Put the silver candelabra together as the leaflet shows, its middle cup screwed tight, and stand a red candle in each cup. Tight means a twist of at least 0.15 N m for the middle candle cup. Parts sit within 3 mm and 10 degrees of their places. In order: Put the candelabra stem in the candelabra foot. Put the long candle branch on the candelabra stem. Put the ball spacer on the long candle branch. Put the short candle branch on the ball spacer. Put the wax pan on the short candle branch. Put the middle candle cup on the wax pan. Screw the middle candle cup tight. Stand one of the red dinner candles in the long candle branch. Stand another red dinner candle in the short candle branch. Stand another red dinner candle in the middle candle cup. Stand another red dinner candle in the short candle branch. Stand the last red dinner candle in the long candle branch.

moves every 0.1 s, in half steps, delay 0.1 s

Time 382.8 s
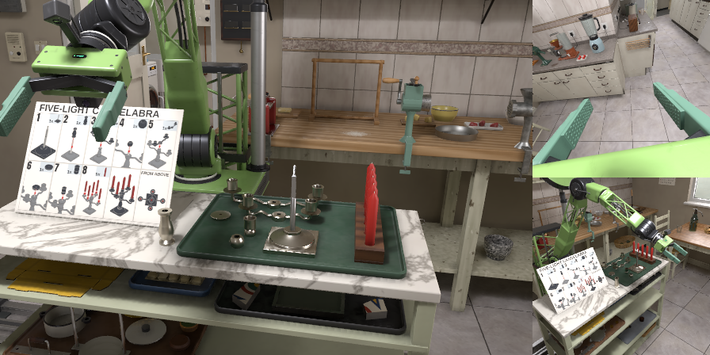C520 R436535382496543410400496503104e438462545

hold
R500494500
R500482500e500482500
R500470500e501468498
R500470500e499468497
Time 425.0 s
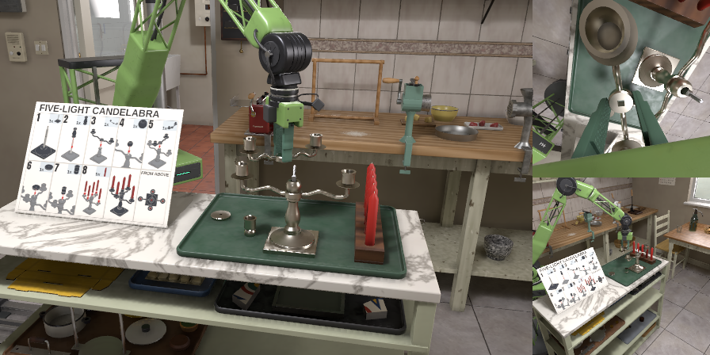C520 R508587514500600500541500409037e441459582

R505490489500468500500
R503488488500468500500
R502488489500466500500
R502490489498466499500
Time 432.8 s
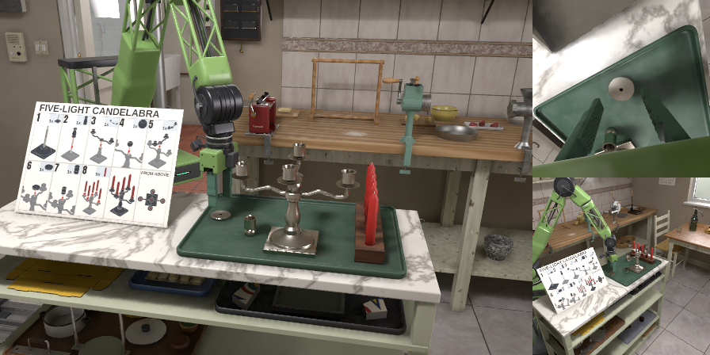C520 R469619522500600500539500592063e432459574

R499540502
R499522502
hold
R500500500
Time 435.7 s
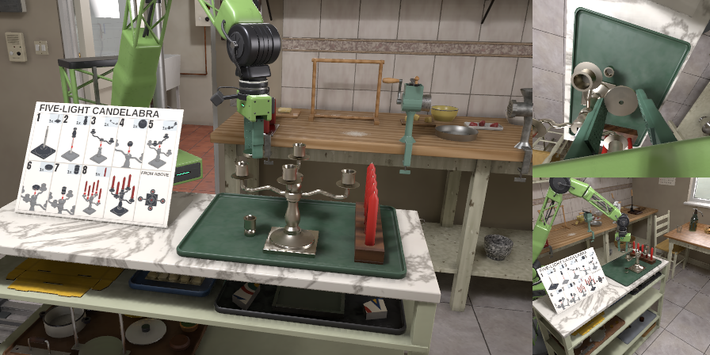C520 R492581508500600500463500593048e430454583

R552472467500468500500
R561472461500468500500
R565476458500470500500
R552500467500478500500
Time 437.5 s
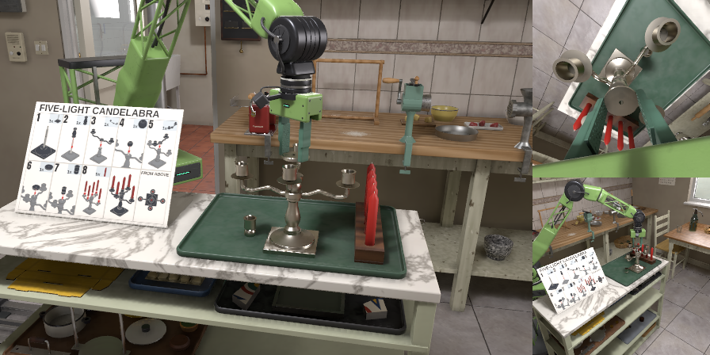C520 R513579488500600500435500576048e445468569

R501514498
R500514500
R500516500
R500516500
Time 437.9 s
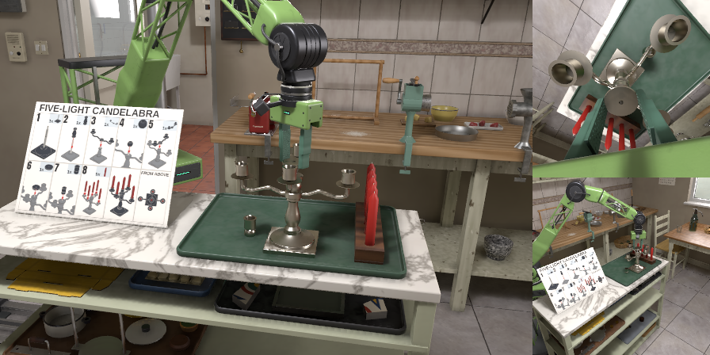C520 R513582488500600500435500576048e445468568

R500516500
R500514500
R500512500
R500510500
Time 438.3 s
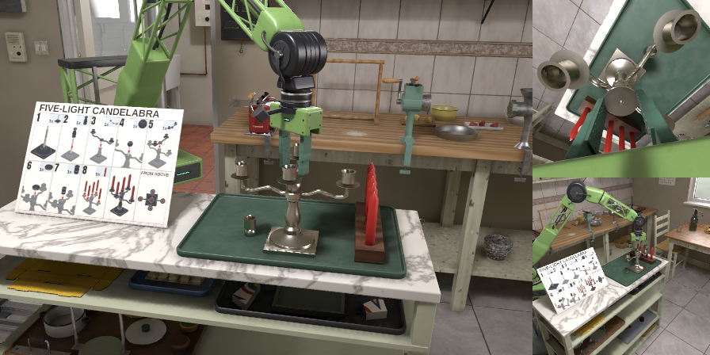C520 R513585488500600500435500576048e446469567

hold
hold
hold
R500500500500500500512
hold
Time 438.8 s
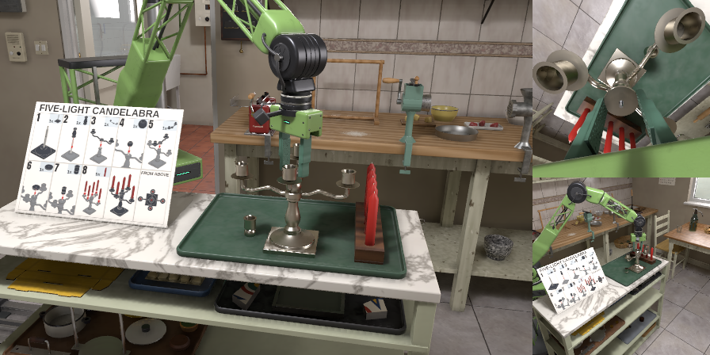C520 R513586488500600500435500576048e446470566

hold
hold
R499488502497498501500
R495464504496496500500
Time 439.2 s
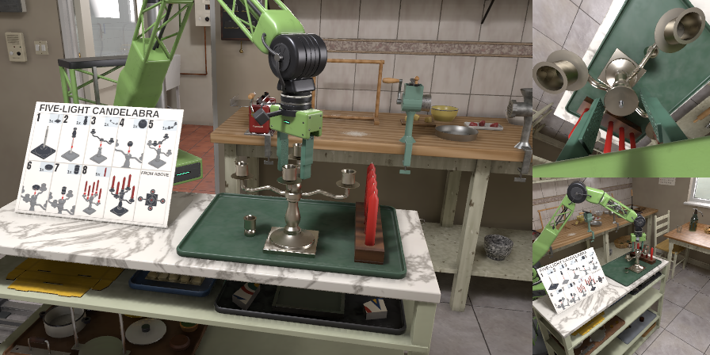C520 R513586488500600500435500576060e446470566

R488450516491490499500
R477458525484484499500
R474474533477480499500
R472492532476476501500
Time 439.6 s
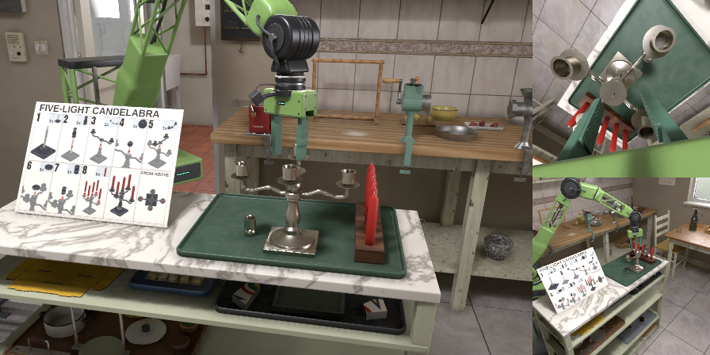C520 R509577493501599487427510567060e440460578

R473504530477476502500
R474508526477478502500
R474506526476480504500
R477508525475480505500
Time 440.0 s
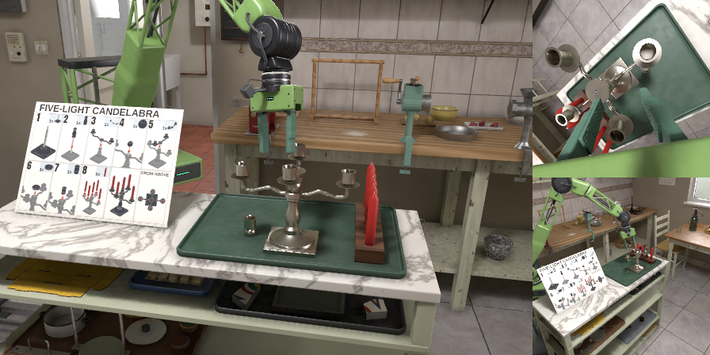C520 R503578499503596472417518553060e435455586

R479508525475478505500
R479506525475478505500
R479506522477480507500
R480508520479482508500
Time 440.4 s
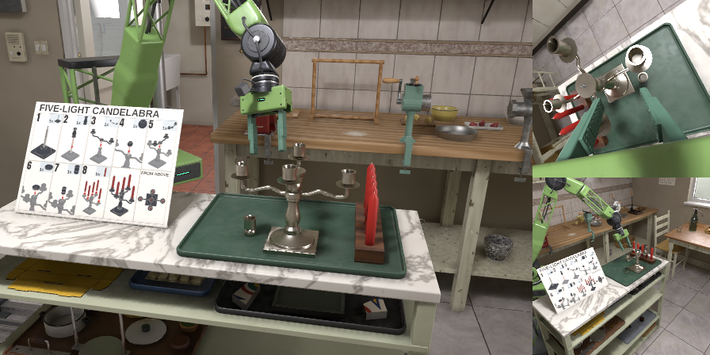C520 R499579504505589455409523534060e431450594

R481510519479484508500
R482510517480484509500
R483512515480486509500
R484516514480486509500
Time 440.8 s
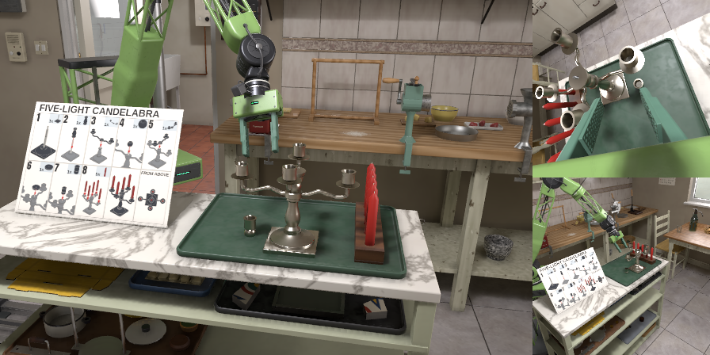C520 R494582508507581442404521519060e430448599

R484518514481486511500
R484520511481486511500
R486526507479486510500
R485532505476486511500
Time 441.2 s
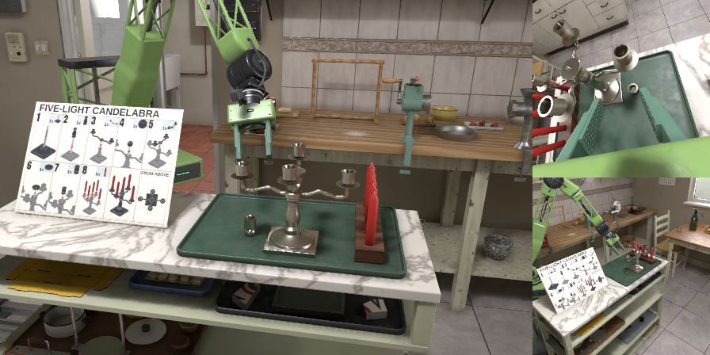C520 R490587511508571430401514504060e433449600

R489540498474486514500
R492546490474486514500
R497558479477486514500
R498566473481490511500
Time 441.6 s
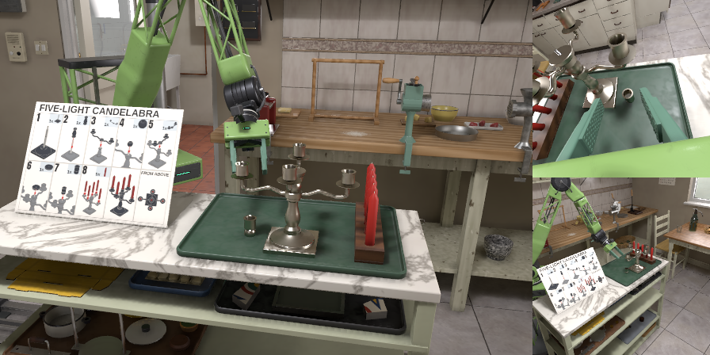C520 R488597509510558419401504491060e444456592

R501564472
R502552475496498502500
R500530486
R500512496
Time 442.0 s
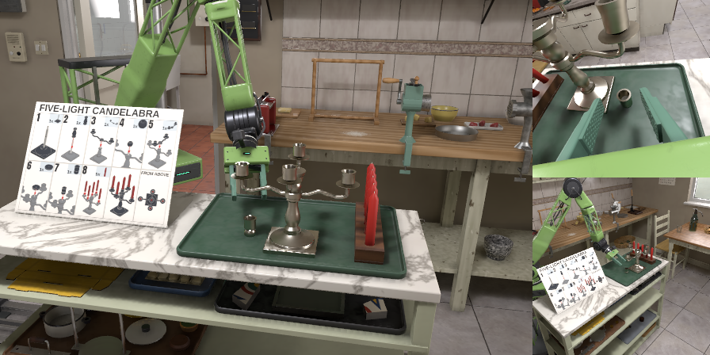C520 R489608504510554416401500488060e453464583

R500500500
hold
hold
hold
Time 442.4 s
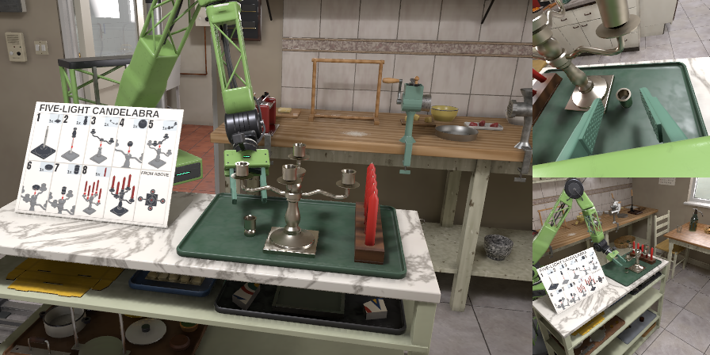C520 R489609504510554416401500488060e454466582

hold
R501518491500500500486
R499536483
R502550475
R502552475
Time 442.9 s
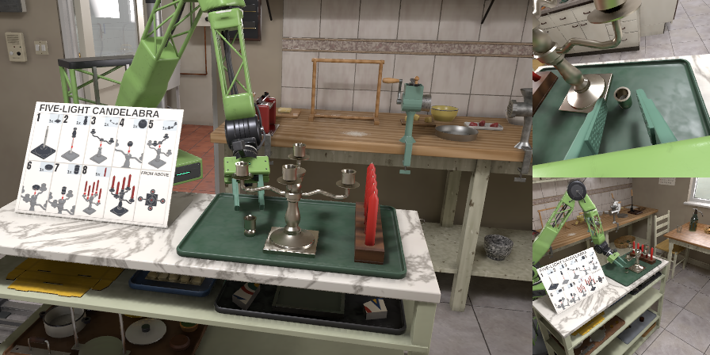C520 R489614501510554416401500488046e456469578

R501544479
R500528488
R500512496
R499506497
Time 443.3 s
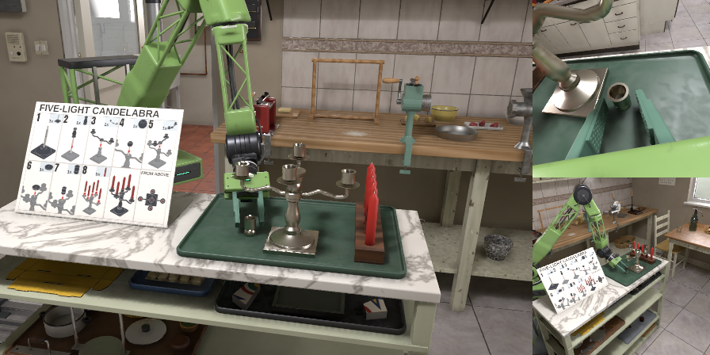C520 R489622498510554416401500488046e461476570

hold
hold
R500500500500500500475
hold
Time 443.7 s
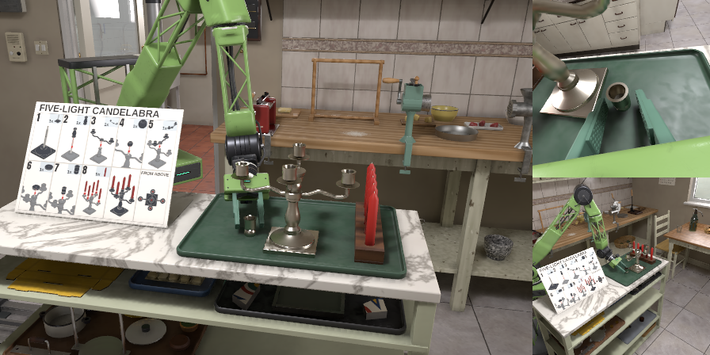C520 R489623497510554416401500488042e462477570

hold
hold
hold
hold
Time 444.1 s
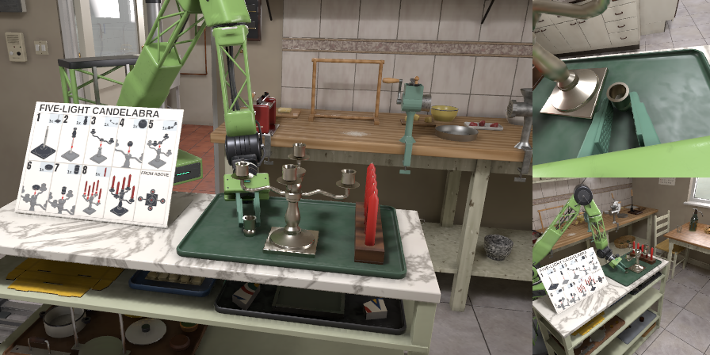C520 R489623497510554416401500488028e462477570

R501496503
R500476512
R498454522
R496432533
R496420536
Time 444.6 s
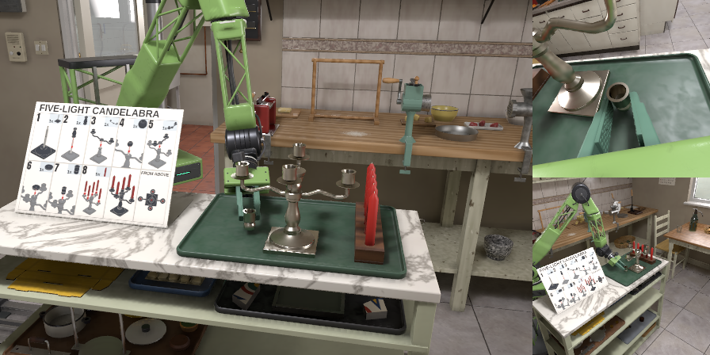C520 R489618500510554416401500488028e459472574

R495412537
R500412533500498500500
R509410523
R518408505500498500500
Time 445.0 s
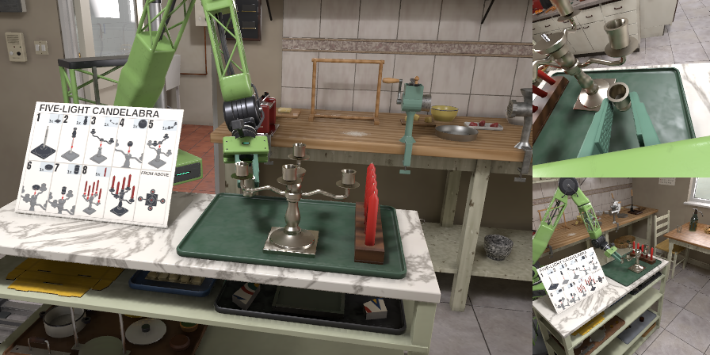C520 R489596509511554416401500487028e443455593

R529416481500496500500
R539428461500496500500
R547442445500496500500
R549454434
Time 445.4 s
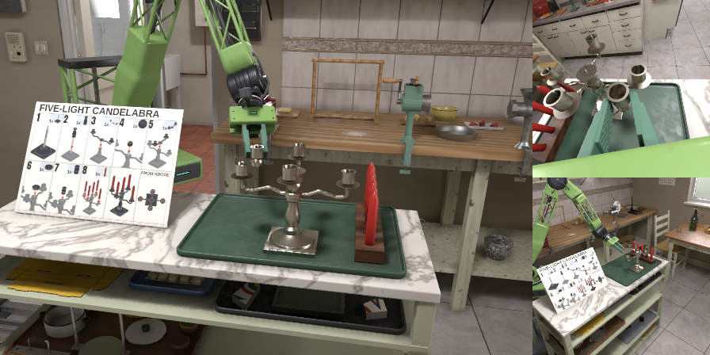C520 R494581505512554417401500485028e436451599

R551464428498496499500
R551470431
R540484445
R526500462
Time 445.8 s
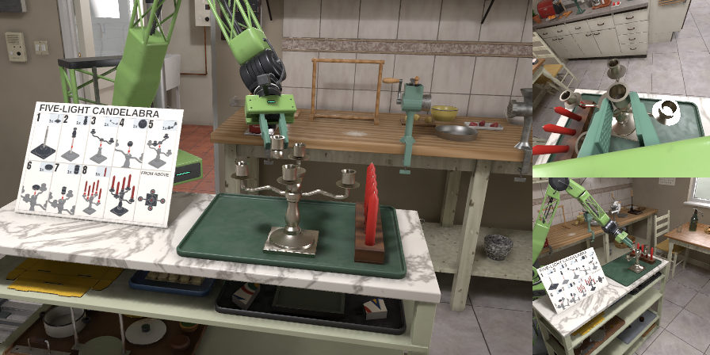C520 R507571488514554417401500483028e439454593

R513504480
R504500493
hold
hold
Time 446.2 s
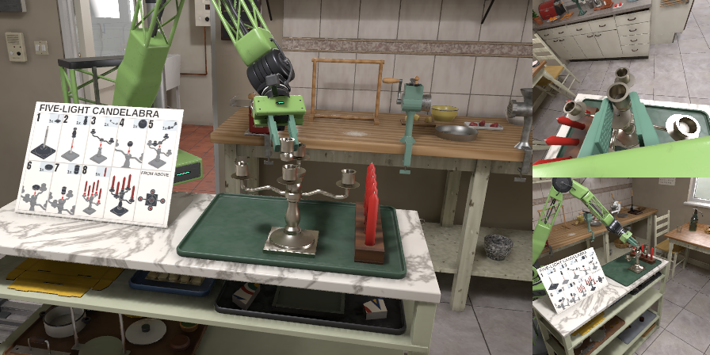C520 R509572484515554417401500483028e440455591

R500500500
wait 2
R515506510
R529512518
R522514514
R507512504
